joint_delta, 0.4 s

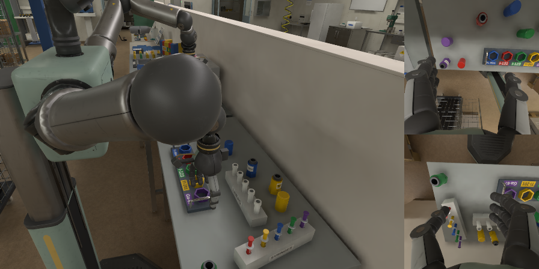R joints 127 50 -122 136 -71 15 74, 386 -223 234, -1 3 -100, -14 99 3, 79, tips 0 -53 145, 23 43 146, 0 43 146, -23 43 146. L joints -18 130 13 109 -68 33 -143, 455 442 325, 0 0 -100, 0 -100 0, 126, tips 0 76 145, 23 -74 147, 0 -74 147, -23 -74 147. Torso joints 823. Base. Camera 248 -739 721, 20 85 -49, 98 -22 2

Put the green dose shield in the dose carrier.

R485666428479457421267487t500506500i500495500m500495500r500495500 L499501500499500500500500
